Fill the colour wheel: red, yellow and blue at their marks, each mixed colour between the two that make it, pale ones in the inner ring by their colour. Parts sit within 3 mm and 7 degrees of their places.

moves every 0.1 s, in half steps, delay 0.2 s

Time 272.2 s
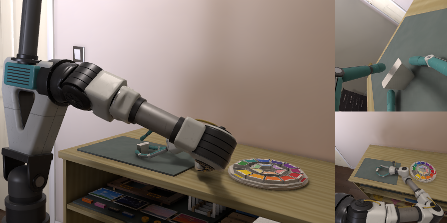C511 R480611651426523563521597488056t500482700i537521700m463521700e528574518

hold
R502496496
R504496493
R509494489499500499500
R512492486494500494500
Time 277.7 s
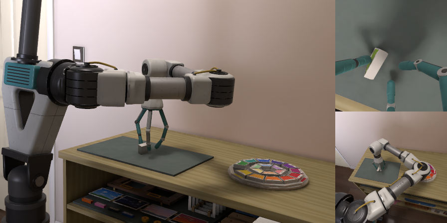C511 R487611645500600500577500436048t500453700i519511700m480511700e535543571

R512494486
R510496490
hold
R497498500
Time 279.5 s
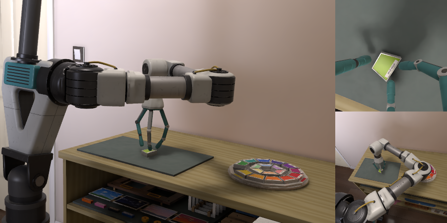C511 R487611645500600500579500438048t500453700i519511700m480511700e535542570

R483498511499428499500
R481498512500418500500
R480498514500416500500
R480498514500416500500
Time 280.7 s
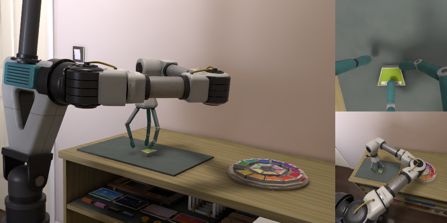C511 R481611650500600500594500534048t500453700i519511700m480511700e533543578

hold
Rt500509500m493504501
hold
Rt500509500m494504500
Rt500508500m494504500
Rt500508500m494503500
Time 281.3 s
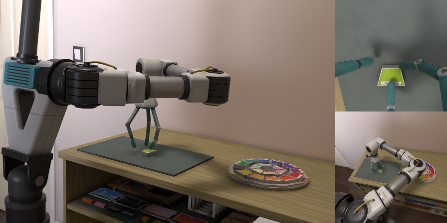C511 R481611650500600500594500535047t500461700i519511700m475514701e533543578

Rt500508500m494504500
Rt500508500m494503500
Rt500507499m494503499
Rm494503499
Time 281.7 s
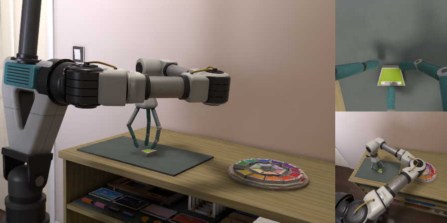C511 R481611650500600500594500535046t500470700i519511700m469518701e533543578

Rm494503499
Rt500501500
hold
Rm500501500
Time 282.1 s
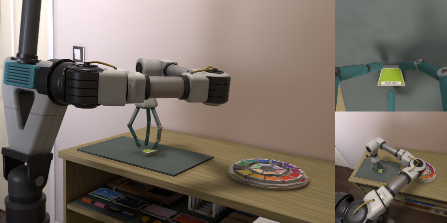C511 R481611650500600500594500535047t500477699i519511700m461522700e533543578

hold
R497504500
R497516500e502502496
R497524500
R499526499
R497520500
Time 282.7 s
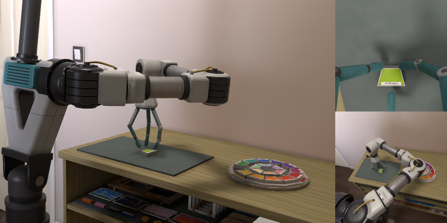C511 R481612650500600500594500535048t500478699i519511700m460524699e533544578

hold
R497504500
hold
hold
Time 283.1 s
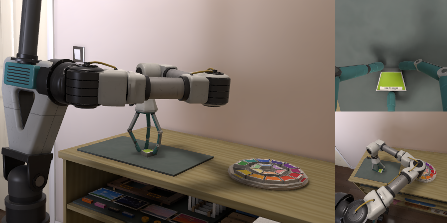C511 R481616650500600500594500535048t500478699i519511700m460524699e533545578

hold
Rt500505500i494497500m506496500
hold
Rt500506500
Rt500503500
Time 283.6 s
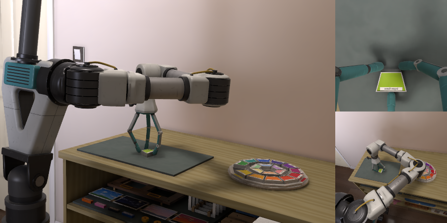C511 R481616650500600500594500535045t500479699i518510700m461523699e533545578

Rt500504500i497499499m504498500
Rt500504500i496498499m505497500
Rt500504500i495498498m507496500
Rm508495499
Rt500502499m508494499
Rt500501498i498501499
hold
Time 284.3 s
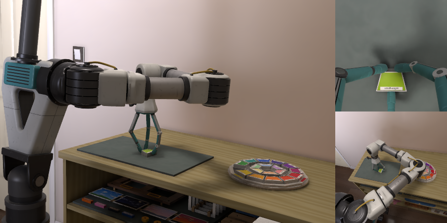C511 R481616650500600500594500535034t500486700i512506699m464521700e533545578

hold
hold
R497478500
R499458499
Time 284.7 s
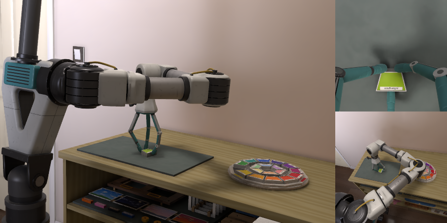C511 R481616650500600500594500535034t500485699i512506698m464521700e533545578

R504442496
R509440492
R509456492
hold
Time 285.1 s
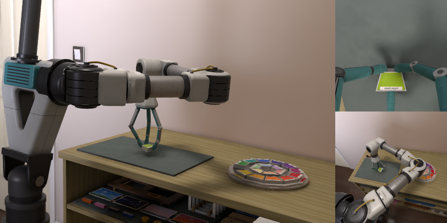C511 R482610649500600500594500535034t500485699i512506698m464520700e533543577

hold
hold
hold
R503498497500506500500
R510498493501512499500
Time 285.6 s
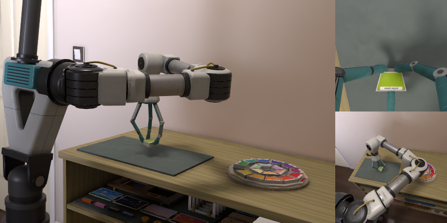C511 R483606649500600500594500535034t500485699i512506698m464520700e533540576

R530498482501528499500
R550496471500544500500
R576496461500564500500
R593498453500580500500
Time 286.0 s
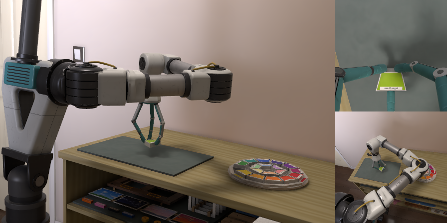C511 R485606648500600500596500529034t500485699i512506698m464520700e534540574

R603498446500588500500
R607498442500592500500e511498401
R607498442499594499500e508496401
R607496442499594499500
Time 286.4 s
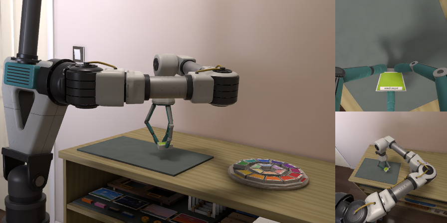C511 R499606641500600501599500488034t500485699i512506698m464520700e537541560

R607496442499594499500
R609496443499594499500
R609496443500594497500
R609496443500592497500
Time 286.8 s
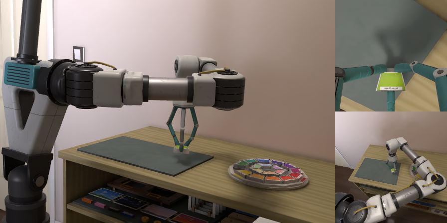C511 R520606630500600500574500433034t500485699i512506698m464520700e538541541

R607496442501592499500
R607498442500592500500
R607498442500594500500
R607500444499594499500e491496456
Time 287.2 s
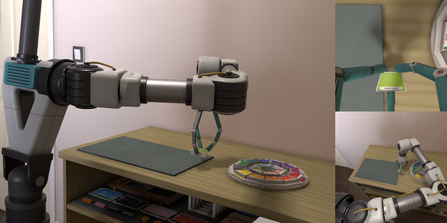C511 R539606620500600500530500404034t500485699i512506698m464520700e536541530

R605502444500592497500
R602506447500586497500
R586510454500574497500
R567512463500558500500
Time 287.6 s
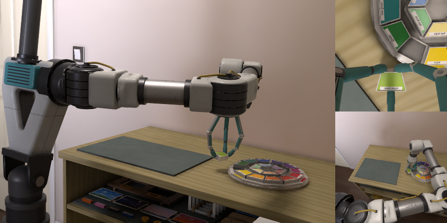C511 R555607612500600500483500402034t500485699i512506698m464520700e535541525

R542510477500538500500
R522506488
R506502494500508497500
hold
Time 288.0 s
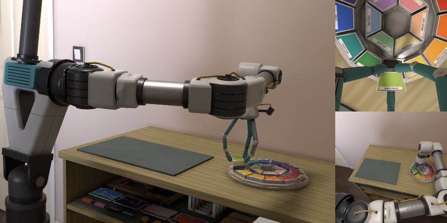C511 R568609605500600500448500415034t500485699i512506698m464520700e535542522

hold
R497498500500500500500
hold
hold
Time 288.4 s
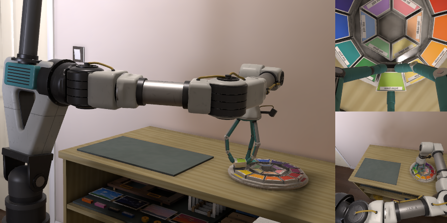C511 R569610605501600500445500417034t500485699i512506698m464520700e534542522

R496496501
hold
hold
R496494501
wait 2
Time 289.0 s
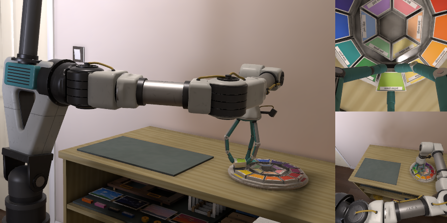C511 R569610605500600500445500416034t500485699i512506698m464520700e534542522

hold
R496504498
R496512498
R496522498
R497526500
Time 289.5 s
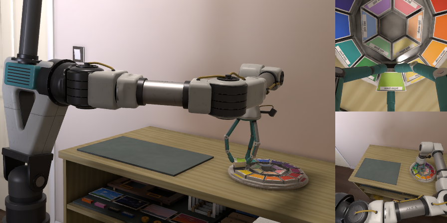C511 R569610605500600500445500416034t500485699i512506698m464520700e535542522

R497526500
R497520500
R497512500
hold
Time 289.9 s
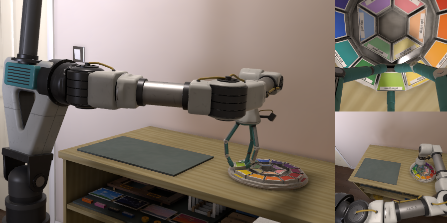C511 R569614605500600500445500416034t500485699i512506698m464520700e534543522

hold
hold
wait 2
R497498500
hold
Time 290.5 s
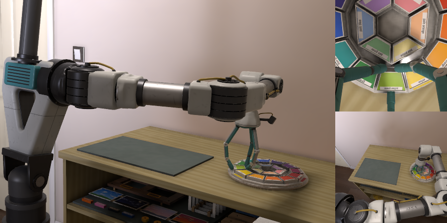C511 R569616605500600500445500416034t500485699i512506698m464520700e534543522

hold
Rt500494500i505503500m493504500
Rt500495499i504502499m492505500
Rt500495499m491505500
R496498498t500498500i504502500m493504500
Rt500500501i503502501m499500500
Ri502501501m504498500
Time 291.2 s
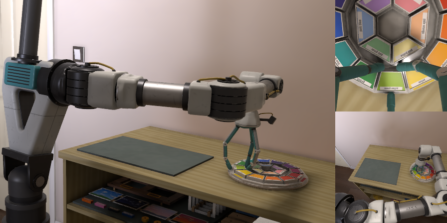C511 R569616605500600500445500416046t500480698i516508698m457525700e534543522

Rm505497500
Rm504498500
hold
hold
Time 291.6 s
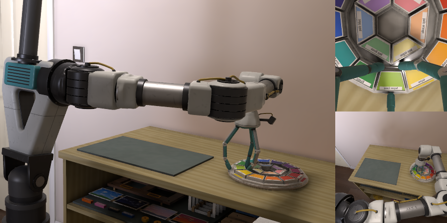C511 R569616605500600500445500416047t500480699i519510698m458524700e534543522

R501496499
R504492499
R503484500m502499500
R500472500m505498500
R497450500i500501500m502499499
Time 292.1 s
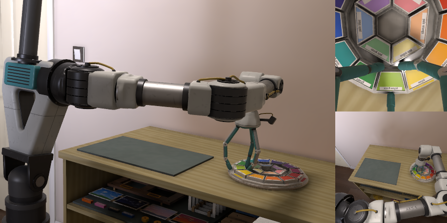C511 R569616605500600500445500416047t500480699i519510698m458524700e534543522

R501426499t500499501i500501501m499500500
R517400498m498501500
R538384497t500499500m498501500
R554380496t500499500e508466537
